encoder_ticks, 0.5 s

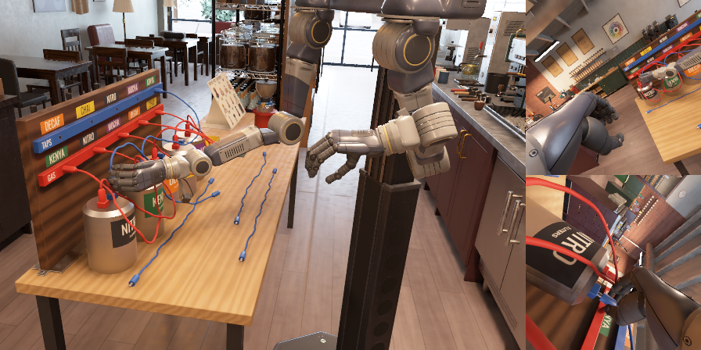R joints -7 16 2 55 -3 15 -84, 668 -181 241, 85 -51 -9, 52 86 2, 11, tips 15 33 124, 20 60 126, 3 59 126, -13 53 122, -28 54 109. L joints -5 -25 67 129 89 -93 -57, 287 269 397, 37 -31 -88, -78 41 -47, 27, tips 15 -26 124, 21 -67 125, 4 -68 125, -13 -68 121, -27 -70 109. Torso joints 825. Base. Camera 743 1010 734, -37 -85 -37, -92 38 4
1965,2231,2072,2679,2019,2216,1091,11,15,33,124,20,60,126,3,59,126,-13,53,122,-28,54,109,1986,1766,2811,3514,3066,992,1402,27,15,-26,124,21,-67,125,4,-68,125,-13,-68,121,-27,-70,109,825,0,0,2048

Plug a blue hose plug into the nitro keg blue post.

1960,2234,2077,2666,2022,2224,1084,0,18,64,111,20,42,119,4,49,121,-13,51,121,-28,54,109,1985,1766,2811,3513,3064,993,1403,27,15,-26,124,21,-67,125,4,-68,125,-13,-68,121,-27,-70,109,825,0,0,2048
